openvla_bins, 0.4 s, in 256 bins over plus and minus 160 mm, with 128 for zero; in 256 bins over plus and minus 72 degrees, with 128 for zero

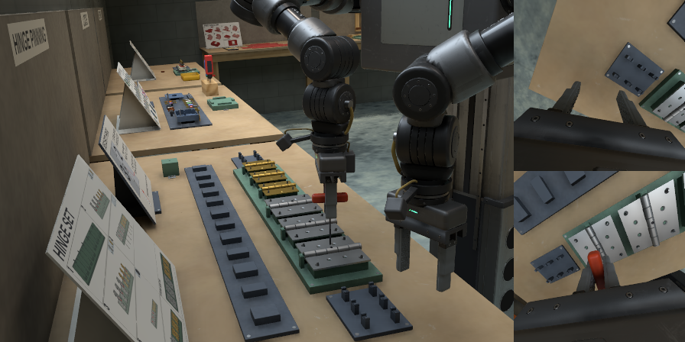R 141 74 1016, 5 95 31, 2 -31 95, 15. L 251 153 805, 6 95 31, -54 -23 81, 66. Base. Camera 514, -6 -95 -31

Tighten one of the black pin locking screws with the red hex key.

128 128 129 123 49 102 0 128 128 128 128 128 128 154 128 128 128
